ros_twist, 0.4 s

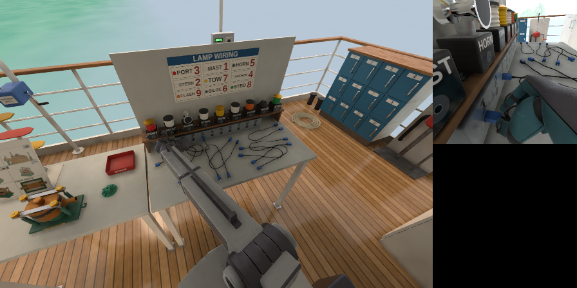R 830 -9 58, 64 -14 -76, -21 -98 0, 0, tips 13 34 121, 17 62 122, 7 33 70, -8 28 64, -17 31 57. Base. Camera 28 136 836, 64 -31 -71, -44 -90 0

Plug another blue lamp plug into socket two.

twist: {linear: {x: -0.144, y: 0.006, z: 0.079}, angular: {x: 0.11, y: 0.98, z: 0.37}}
gripper: {position: 0.014}
thumb: {thumb_x: 0.005, thumb_y: -0.023, thumb_z: 0.002}
index: {index_x: -0.003, index_y: 0.022, index_z: 0.003}
middle: {middle_x: -0.002, middle_y: 0.005, middle_z: 0.035}
ring: {ring_x: -0.003, ring_y: 0.008, ring_z: 0.024}
little: {little_x: -0.001, little_y: 0.002, little_z: 0.018}
cmd_vel: {linear: {x: 0.000, y: 0.000}, angular: {z: 0.000}}
